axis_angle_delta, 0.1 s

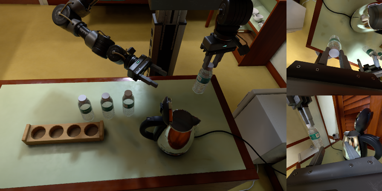R 507 -180 1014, 62 78 -8, 78 -62 0, 64. L 515 4 1090, 0 1 -100, 19 -98 -1, 31. Camera 998 -328 1568, -59 11 -80, 10 99 5

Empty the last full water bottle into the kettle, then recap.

right position: -0.1 3.7 0.4; rotation: -0.02 0.01 1.00 9.8
left position: 0.0 0.0 0.1; gripper: 0.0
